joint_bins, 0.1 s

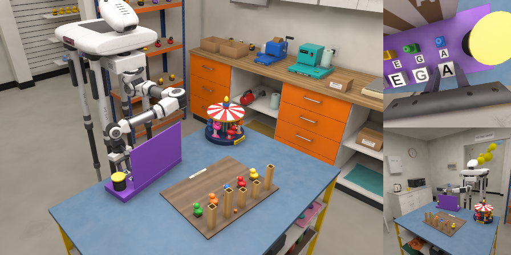R joints -9 96 98 113 -83 -84 -111, 592 -328 906, 18 2 -98, 12 -99 0, 33. Torso joints 669. Base. Camera 1635 -889 1846, -61 60 -52, 70 72 0

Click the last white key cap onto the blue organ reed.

128 128 128 128 128 128 128 112 128 128 128 128
